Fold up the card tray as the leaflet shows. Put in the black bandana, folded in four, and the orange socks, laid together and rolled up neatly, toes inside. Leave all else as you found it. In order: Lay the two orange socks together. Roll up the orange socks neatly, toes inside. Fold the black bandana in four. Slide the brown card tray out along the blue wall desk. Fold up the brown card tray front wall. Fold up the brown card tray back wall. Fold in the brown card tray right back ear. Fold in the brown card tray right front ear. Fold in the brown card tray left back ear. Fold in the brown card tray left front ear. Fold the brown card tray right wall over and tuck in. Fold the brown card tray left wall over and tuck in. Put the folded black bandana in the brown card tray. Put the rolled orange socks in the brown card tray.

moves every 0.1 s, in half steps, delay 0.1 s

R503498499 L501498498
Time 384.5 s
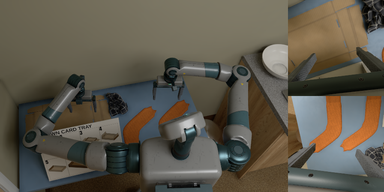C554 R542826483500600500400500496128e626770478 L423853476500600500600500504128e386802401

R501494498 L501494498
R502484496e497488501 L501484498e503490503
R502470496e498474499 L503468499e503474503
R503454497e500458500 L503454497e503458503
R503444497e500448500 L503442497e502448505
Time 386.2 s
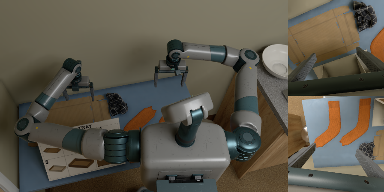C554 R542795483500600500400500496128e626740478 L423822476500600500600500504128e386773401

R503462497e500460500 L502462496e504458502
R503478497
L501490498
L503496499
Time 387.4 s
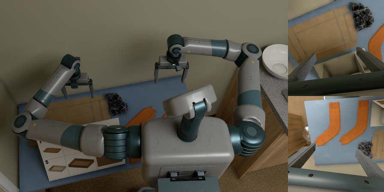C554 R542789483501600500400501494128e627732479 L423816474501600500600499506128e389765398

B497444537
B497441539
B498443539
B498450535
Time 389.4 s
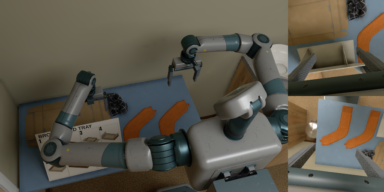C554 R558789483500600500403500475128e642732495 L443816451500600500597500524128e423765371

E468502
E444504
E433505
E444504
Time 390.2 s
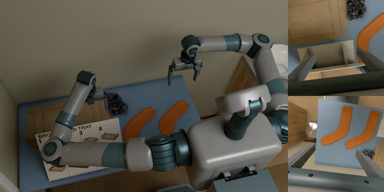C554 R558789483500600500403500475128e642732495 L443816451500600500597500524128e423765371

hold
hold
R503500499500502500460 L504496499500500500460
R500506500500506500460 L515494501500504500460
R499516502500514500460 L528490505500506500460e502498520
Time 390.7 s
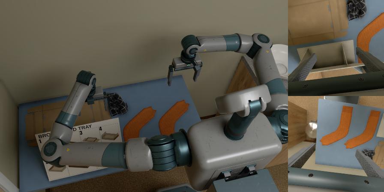C554 R558789483500600500403500476123e642732495 L443816451500600500597500524111e423765371

R496526505500524500460 L546486509500512500462e501490528
R493534508500532500467 L559484513500514500500e501484536
R491540510500538500500 L573482515500518500500e504488546
R488546511502540501500 L581484516500522500500e510498554
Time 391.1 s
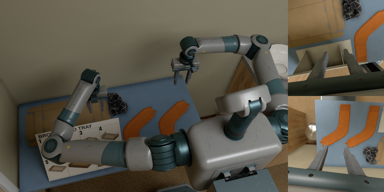C554 R557793484501600500401501488050e641735495 L450814453500600500598500519050e423763374

R488548511502544501500 L585486517500524500500e511496556
R486550510501544503500 L587490518500524500500e512494559
R484550510499546502500 L587492518500524500500e514490561
R484550510500546500500 L587494516500526500500e517496563
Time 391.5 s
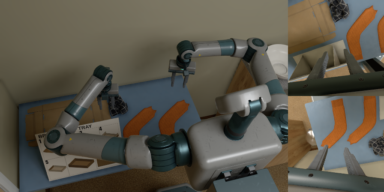C554 R554802487500600500401500516050e638741494 L465812457500600500600500504050e425761386

R485550508500546500500 L584496513500530500500e517496558
R483548507502544501500 L579500509500532500500e517492556
R483548507502544501500 L577506502500532500500e517496550
R481548506502544501500 L575512495501534498500
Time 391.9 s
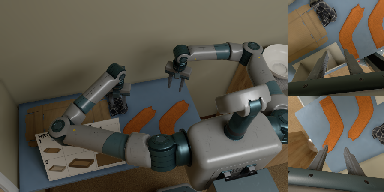C554 R551810488501600499408501540050e636746494 L477812459499600500599501488050e427761394

R481550506502544501500 L578520488501534498500
R481550506501544503500 L576526481501534498500
R481548506501546503500 L573530476500534500500
R481548506499546502500 L567532469500536500500
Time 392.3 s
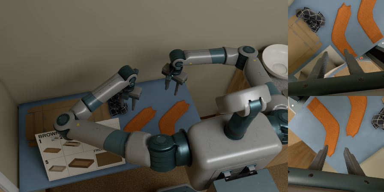C554 R547820490500600500424500565050e632753492 L492816458500600500594500466050e431764402

R479548506500546500500 L559534467500536500500
R479550506500544500500 L548536463500536500500
R478548503502544501500 L534540461500534500500
R480550504502544501500 L523542457500534500500
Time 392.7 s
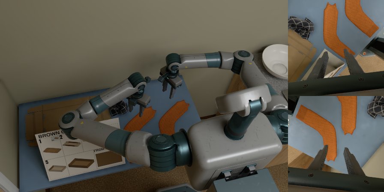C554 R544828491500600499442501582050e629758491 L500821453500600500586501449050e434768404

R478550503502546501500 L513546454500534500500
R476550503502544501500 L511550449500536500500
R472550501502544501500 L505554445500536500500
R470550503502544501500 L504558442500534500500
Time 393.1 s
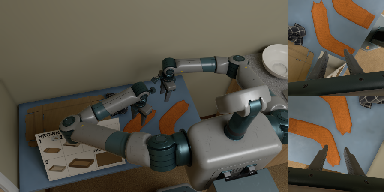C554 R539838492500600500469500595050e623765488 L503831445499600500572501430050e433772398

R468550500499546502500 L502562442500534500500
R468550502501546503500 L502564444500534500500
R466550500501546503500 L501566446500534500500
R466550500502544501500 L498568449498534499500
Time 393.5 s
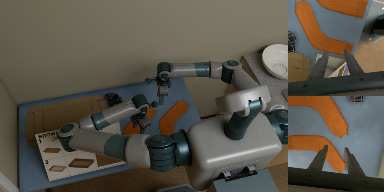C554 R533847492500600500496500600050e617771484 L503842435500600500556501417050e431776390

R465550497500544500500 L496570454500534500500
R466550500500544500500 L497570459500534500500e499522460
R469550498502546501500 L495572463500528500500
R471550499502546501500 L495576469500520500500
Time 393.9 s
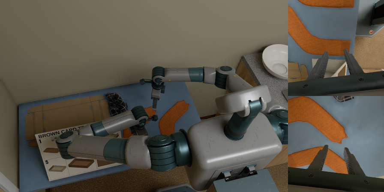C554 R527855492500600499520501598050e611776481 L503853428500600500540500408050e431778385

R475554498502544501500 L496578473500514500500
R475556498502544501500 L495578477500512500500
R478566497502540501500 L494574479500510500500
R480572498502536501500 L495570484502508501500
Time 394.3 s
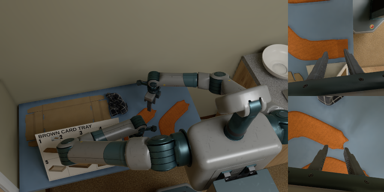C554 R522866492501600500549500587050e602783474 L501868423500600499529499404050e432783378

R484570497501528503500 L496558488502506501500
R490556499501522503500 L496544492
R495534496501514503500 L499524496
L501510496500502500500
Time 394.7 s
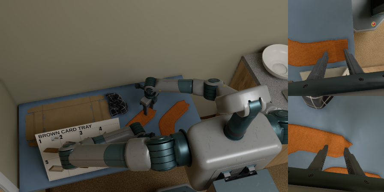C554 R518878492500600499563500578050e597787469 L500878421500600500526500403050e433786376

R501502498
hold
hold
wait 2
R503496497
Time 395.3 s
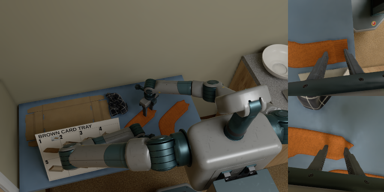C554 R518879492500600500564500577050e597788469 L500879421500600500525500403050e433786376

L503496499
R505496497
hold
hold
hold
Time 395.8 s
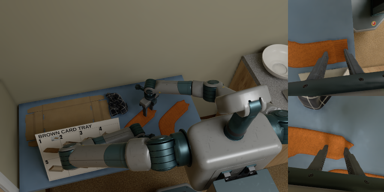C554 R518879492499600500564500577050e598788469 L500879421500600500525500403050e433786376

hold
R503502499 L503504499
R503506499 L503508497
R501510498 L503512497
R501512498 L503512499
R501512496 L503512499
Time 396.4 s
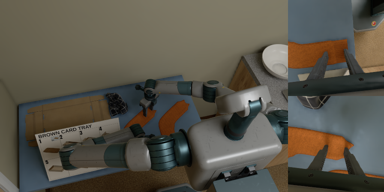C554 R518880492500600500564500577050e597788468 L500880421500600500525500403050e434787376

R503508497 L503508499
hold
hold
hold
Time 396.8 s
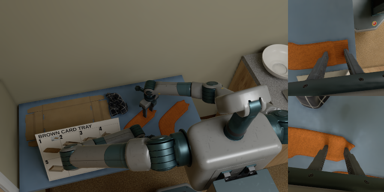C554 R518882492500600500564500577050e597789467 L500882421500600500525500403050e434788376

R503498499 L501500498
R503502499 L501502498
R503504499
R503504499 L503504499
R503504499 L503504499
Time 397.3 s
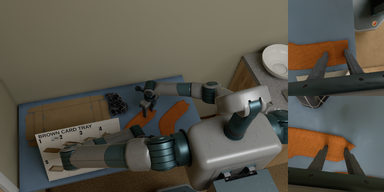C554 R518883492500600500564500577050e597789467 L500882421500600500525500403050e434788376

R503504499 L503504499
L503504499
hold
L503502499
hold
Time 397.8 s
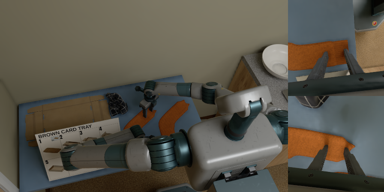C554 R518883492500600500564500577050e596789467 L500883421500600500525500403050e434788376

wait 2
R503504499500500500490 L503502499500500500490
R503502499500500500490 L503504499500500500490
R504502499500500500495 L503502499500500500490
L503502499500500500496
R504504499
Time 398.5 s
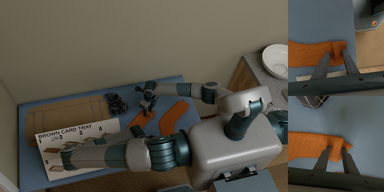C554 R518883492500600500564500577036e596789467 L500883421500600500525500403039e434788376

hold
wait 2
R504504499500500500490 L501504498500500500490
R504504499500500500490 L501504498500500500490
R504502499500500500490 L501502498500500500496
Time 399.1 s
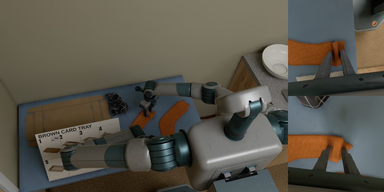C554 R518883492499600500564500577036e596789467 L501883421500600500525500403026e434788376

hold
R504504499 L501504498500500500497
R504504499501500498496
hold
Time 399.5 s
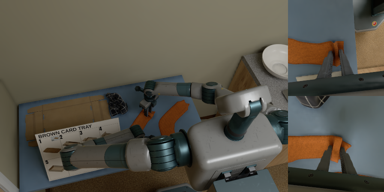C554 R518883492499600500564501577026e596789467 L500883421500600500525500403020e434788376

hold
L501502498
hold
L501502498500500500503
